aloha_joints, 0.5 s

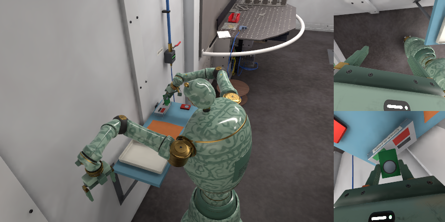R joints 109 52 -111 86 -105 55 28, 649 -309 910, 46 18 -87, 6 97 24, 49. L joints 117 12 66 105 20 132 8, 241 579 1112, 0 0 -100, 0 -100 0, 110. Torso joints 261. Base. Camera -419 832 2017, 54 -57 -62, -76 -65 -6
[2.049, 0.217, 1.146, 1.830, 0.343, 2.312, 0.135, 1.00, 1.901, 0.909, -1.936, 1.498, -1.835, 0.955, 0.487, 0.45, 0.261, 0.000, 0.000, 0.000]

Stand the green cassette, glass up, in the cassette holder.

[2.049, 0.218, 1.146, 1.830, 0.344, 2.312, 0.135, 1.00, 1.770, 0.996, -1.902, 1.572, -2.183, 0.522, 0.552, 0.36, 0.261, 0.000, 0.000, 0.000]
